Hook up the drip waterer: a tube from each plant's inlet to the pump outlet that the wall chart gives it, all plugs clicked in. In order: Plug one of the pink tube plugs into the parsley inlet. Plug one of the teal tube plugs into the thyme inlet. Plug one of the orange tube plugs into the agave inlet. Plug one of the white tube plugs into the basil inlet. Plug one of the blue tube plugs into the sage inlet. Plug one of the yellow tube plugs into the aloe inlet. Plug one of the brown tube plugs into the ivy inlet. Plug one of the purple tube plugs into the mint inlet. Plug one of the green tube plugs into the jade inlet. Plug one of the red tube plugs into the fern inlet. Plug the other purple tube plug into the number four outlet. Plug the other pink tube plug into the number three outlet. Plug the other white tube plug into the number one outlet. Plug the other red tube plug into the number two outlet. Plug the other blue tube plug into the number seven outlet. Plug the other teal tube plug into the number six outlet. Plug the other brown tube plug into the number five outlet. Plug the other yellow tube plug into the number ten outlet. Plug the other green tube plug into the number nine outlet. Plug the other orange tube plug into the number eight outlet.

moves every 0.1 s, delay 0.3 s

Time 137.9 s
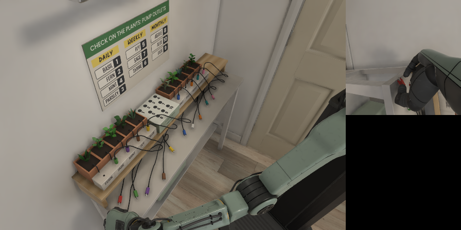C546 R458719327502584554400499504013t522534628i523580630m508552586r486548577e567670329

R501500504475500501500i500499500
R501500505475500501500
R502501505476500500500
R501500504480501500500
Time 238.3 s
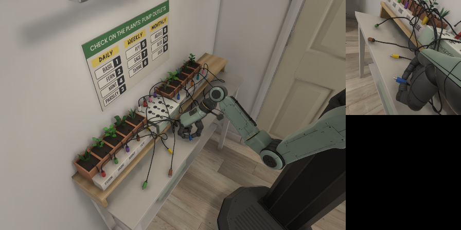C546 R522714421501599485401499489002t522540629i524568631m508553585r487548576e606689379

R491448503521495507500
R489451505521495507500t501504498i501496498
R486454507521495507500
R483457510522495508500t501505498i501494498m500500499r500501499
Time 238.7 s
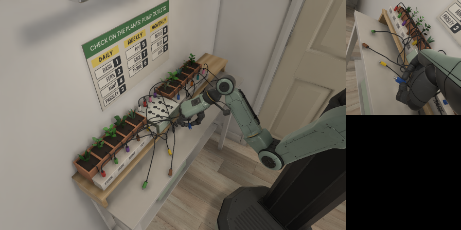C546 R519691422490599512402492482000t522540629i525567631m508552585r487548576e604688379

R480462512522495508500t500506498i501494497m500500498r500501498
R478466513521495508500t500507497i501493497m500500497r500501497
R475471515521495508500t500508497i501493496
R472478518522495508500t501509496i502492496m500500498
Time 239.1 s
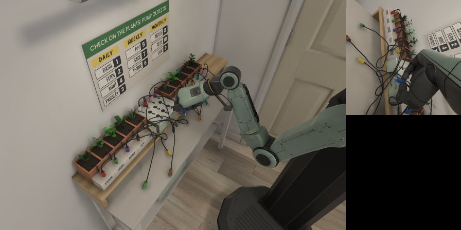C546 R512670428477587543405489471000t523540629i525567631m508553585r487549575e598686380

R470489520522495509500
R470500520521495509500t501510496i502491495
R473513518521496508500i501490494
R477524515521496508500t501510495r500500499
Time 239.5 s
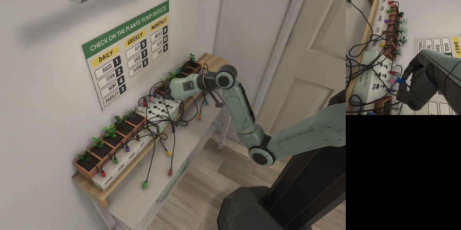C546 R499658436463566566409489460000t522541629i525567631m508553582r487550573e593684381

R484533510521495508500
R491536507519495508500t501512494i502489493m500500499
R496531504515496506500
R499521502510498504500
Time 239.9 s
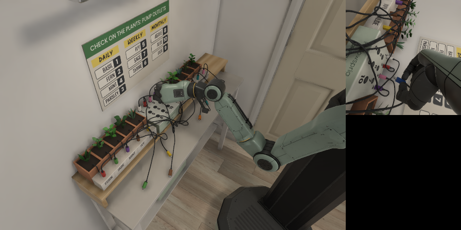C546 R487663444453538579413493451000t522541629i525566631m508553581r487550572e597687376

R501512501t502513493i503487492m500501499r500501499
R501504500501500501500t501512494i502488493m500501497r500501497
Rt501509496i501491495
Rt500509496m500501497r500501497
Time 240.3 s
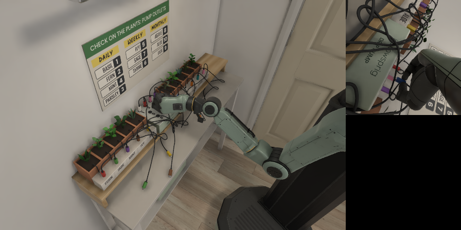C546 R485673446447519583416496447000t522541629i525567631m508553581r487550572e606691370

hold
hold
hold
R500501501500500499500
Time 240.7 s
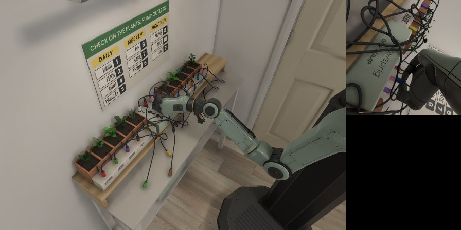C546 R485674446447518583416496447000t523541629i525566631m508554577r486551568e606691370

R500501502499500498500
R500501504498500497500
R500501506498500496500
R500501509
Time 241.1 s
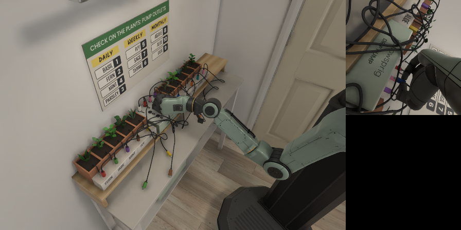C546 R485674446447519583416497447000t523541629i525566631m508554576r486552568e606691370

R499501510
R499502508
R500503506
R501505503
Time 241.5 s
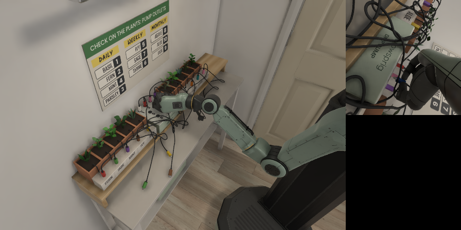C546 R485675449448523582415499447000t523541629i525566631m508554576r486552568e604690372

R500507501
R500506500
R500507500t502512495i502488494m500500499
R500507500t502514493i502487492
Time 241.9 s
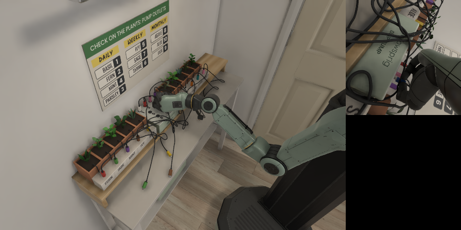C546 R485676451448523582415499447000t522541629i525566631m508554576r486552568e604690373

Rt503516492i502485491
Rt504517491i501483489
Rt504519490i502481488
Rt505520489i504480487
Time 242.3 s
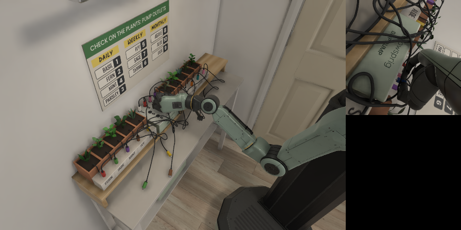C546 R485677451448522582415498447000t520542629i527567632m508554576r486552568e604690373

hold
R500503501500500499500
R500504500501500498500
R500506500
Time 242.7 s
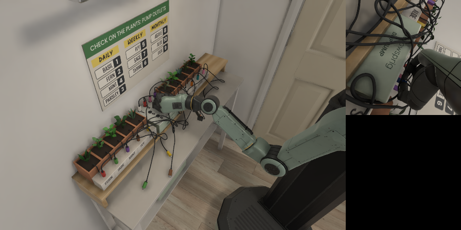C546 R485678451448522582415498447000t520542629i525567632m508554576r486552568e604690373

R500507500
R501509500
R500510501
R500510501
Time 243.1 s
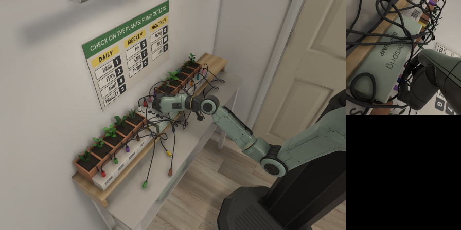C546 R485678451448522582415500447000t520542629i525567632m508554576r486552568e604690373

R501510501
R501510501
hold
hold
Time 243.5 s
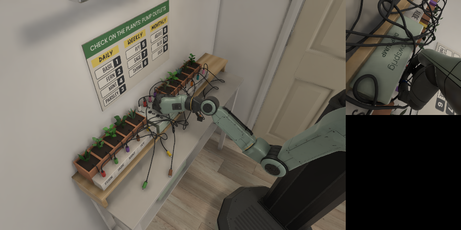C546 R485679451448522583415500447000t519542629i525567632m508554576r486552568e604690373

hold
R500503501
R500500501
R500498501
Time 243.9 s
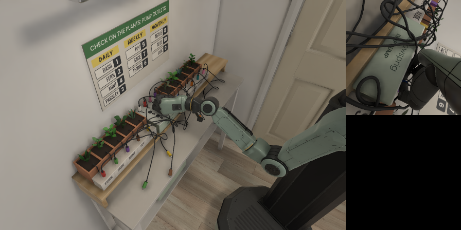C546 R485680451448522582415500447000t520542629i525567632m508554576r486552568e604690372

R501496501
R501496501
hold
R501496500
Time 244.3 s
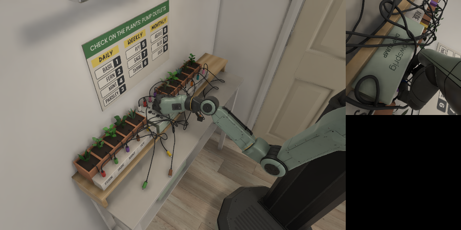C546 R485679451448523582415500447000t520542629i525567632m508554576r486552568e604690373

hold
R501497500
R501500500
R501504500
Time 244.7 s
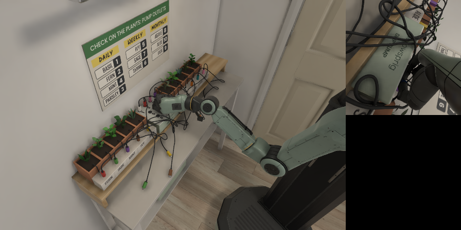C546 R485679451448523582415500447000t521542629i525567632m508554576r486552568e604690373

R501506500
R501507500
R500505501t503514492i502486490m500499503r500499502
R500503501t502504497i500498496m500498509r500497507
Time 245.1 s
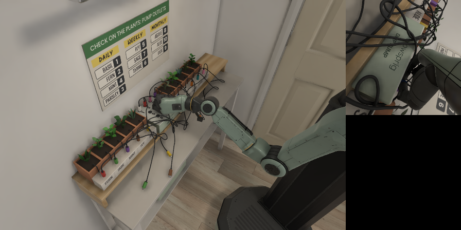C546 R485679451448522583415500447000t521542629i525567632m508554576r486552568e604690372

R501502500t502497499i498506498m500499508r500499508
R501502500t501496500i497507499m500499509r500499507
Rt501495501i498507500m500500507r500499506
R500500499i499503500m500500503
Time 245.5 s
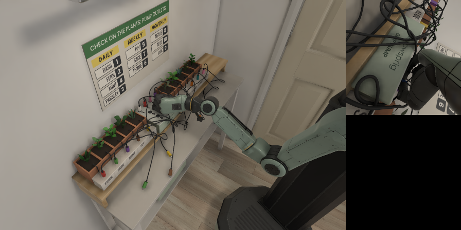C546 R485679451448522583415500447000t521542628i526568631m508552582r487549572e604690372

R502499496t501498501m500500502
R504498494t501497500i500501500
R507495490t501495500i500504500m500500501
R509491487t500496500
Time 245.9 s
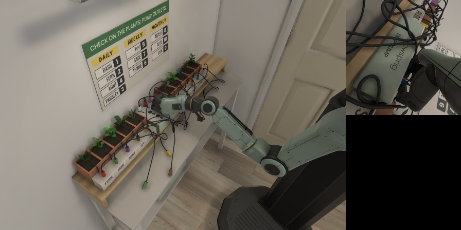C546 R485680451448523582415500447007t522538629i524575630m508552589r487548580e604690372

R513481486499503499500t500498500
R518471486499506499500t499500500
R524465488499507500500
R530464491498508500500t500501500
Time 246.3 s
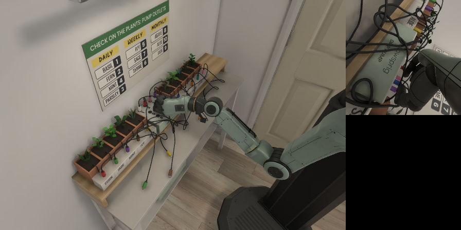C546 R489676447449523583415500447013t523533629i524579630m508552590r487548580e607691370

R536467494498509499500
R541472497498509499500
R544478500498509500500
R546485504498509500500
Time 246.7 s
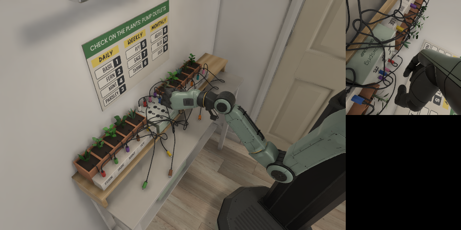C546 R501661442458525587410500457013t522534629i524579630m508552590r487548580e609692367

R548493508499509499500
R549500512499509499500
R547508517498508499500
R544516522498508499500
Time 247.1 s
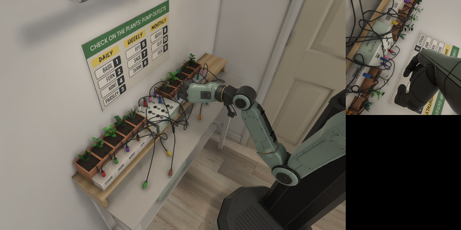C546 R521653442469528591405499468013t522534629i524579630m508552590r487548580e614693365

R539524526499508499500
R533529528499507499500
R526534530499507499500
R520539531499507500500
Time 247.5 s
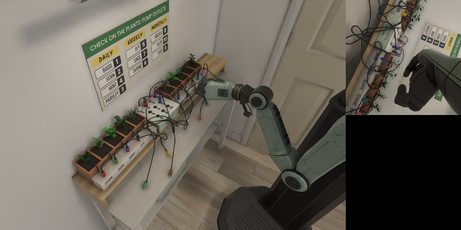C546 R542658451480530593402499479013t522534629i524579630m508552590r487548580e623695360

R514542532499506500500
R510543532500506499500
R506545531500505499500
R502546531499504500500
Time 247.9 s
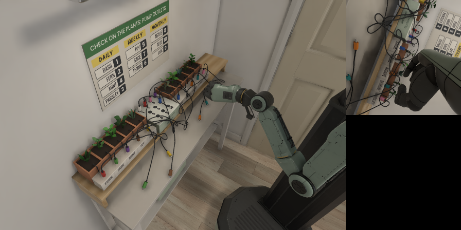C546 R553674464489533594401499489013t522534629i524579630m508552590r487548580e629695354

R497546530499504500500
R495545528500503499500
R493543524500502499500
R493539520
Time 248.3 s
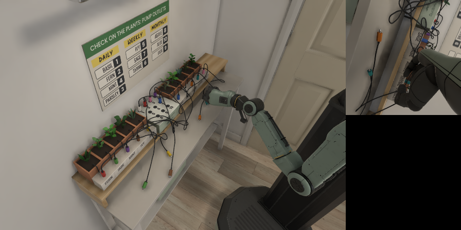C546 R555693478496534594400499496013t522534629i524579630m508552590r487548580e628695355

R494529514500501500500
R495518509
R497509503
hold
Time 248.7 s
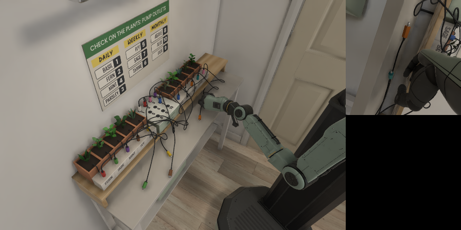C546 R553712488499534594400500499013t522534629i524579630m508552590r487548580e625695361

hold
hold
R499501502
R497504503
R496507504
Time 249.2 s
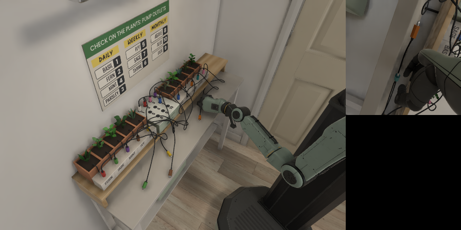C546 R552715490499534594400500499013t522534629i524579630m508552590r487548580e624694363

R496509505t500501500i500499500
R498508504t500504500i500495500
R499507502
Ri500495500
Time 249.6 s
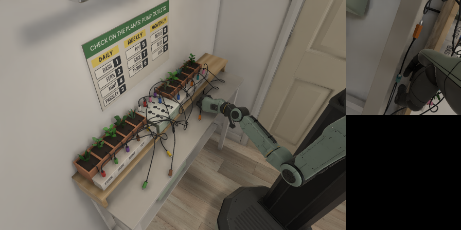C546 R551717491499534594400500499013t522534629i524579630m508552590r487548580e623694364

R500502500t500502500i501495500
hold
Rt500502500i501495500
Rt500502500i501495500
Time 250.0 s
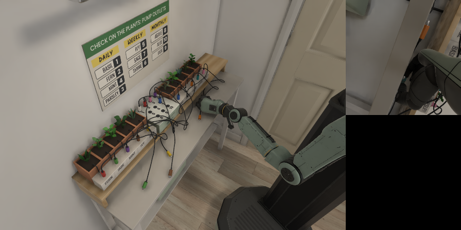C546 R550719492499534594400500499007t523538629i524575631m508552590r487548580e623694366

Rt500503500i500499500
R502503500t500503500
Rt500504500
R501502498t499504500i500500499
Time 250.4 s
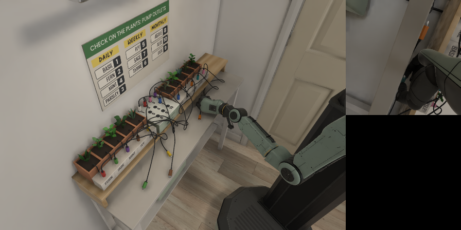C546 R550719492499534594400500499003t523540629i524572631m508552590r487548580e623694366

R502501496t499499499i500498499
R503501492499499500500t501506496i502491496m500500498r500500498
R506500487500498500500t502512493i503484492m500499496r500500496
R509500482500496499500t503517491i504482490
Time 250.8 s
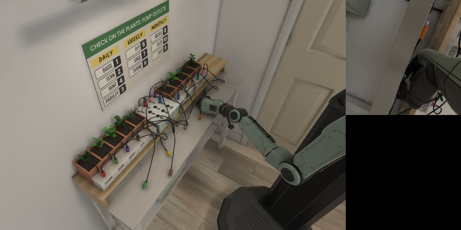C546 R550719492499534594400500499000t522544629i524573631m508552590r487548580e623694365

R510500479500494499500m500500496r500500496
R510500478500493500500t503518490i504482489m500500496r500500497
R510501479500493500500i504482489r500500497
R507501484500495500500t502512493i503488492m500499500r500501500
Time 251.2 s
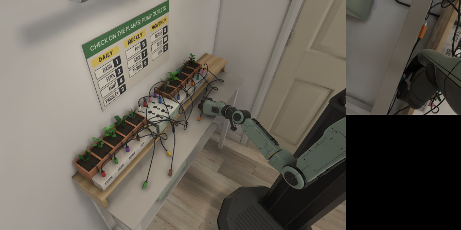C546 R552719487496534594400500496000t522544628i524571631m508552586r487548576e626695361

R504502490500497500500t500500498i500499497m500500503r500500504
R502502495t499491501i499507499r500500506
Rt500489502i499508500m500501506r500500505
R500500500498500500500t500490501i499509501m500500503
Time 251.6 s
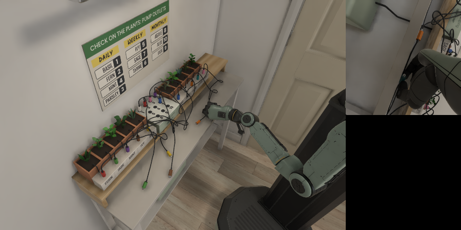C546 R556719478487534593401500487000t523544628i524571631m508551583r487548573e630695353

R499498500495499499500t500496500i499506501m500501502
R499494501488499498500t500500499i499504501m500501501
R500491502481500497500t500501500i500501501
R501491503478500496500i500498500
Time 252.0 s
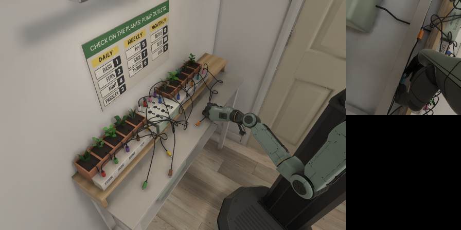C546 R556719477486535593401500485012t522534629i523578630m508552589r487549579e630695352

R501494502476500495500
R500496502474500495500
R500497503474500496500i500499500
R501498503474499496500
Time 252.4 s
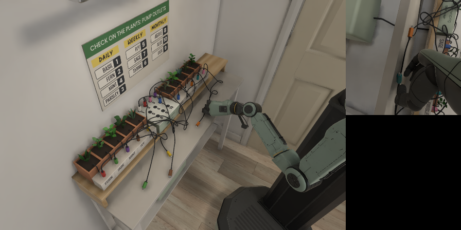C546 R556717477487557581401500484014t522534629i523581631m508553590r487549580e627695360

R500499503474499495500
R500499504474500495500
R500499504474500496500
R500499503475499496500
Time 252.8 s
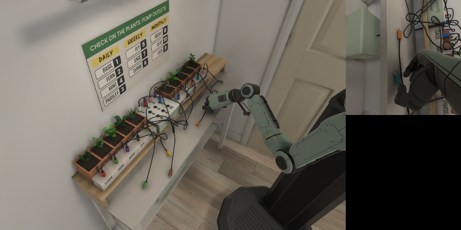C546 R557717476491584554401501483013t522534629i523579631m508553590r487549580e620691378

R500499503475499496500
R500500504476500496500
R500500504478500496500
R500500502482499497500
